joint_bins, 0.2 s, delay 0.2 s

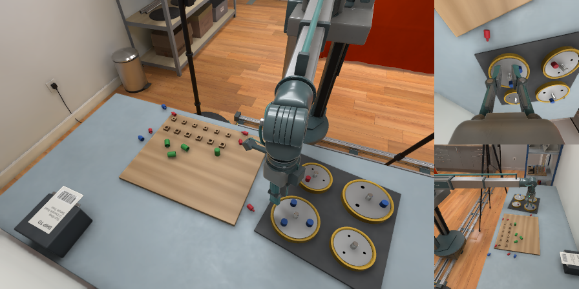R joints -3 92 262 264 4 -91 -68, 1040 74 84, 3 7 -100, -95 33 0, 20. Torso joints 628. Base. Camera 1369 97 633, -58 -32 -75, -41 91 -7

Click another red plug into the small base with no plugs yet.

133 123 127 127 139 137 126 52 128 128 128 128
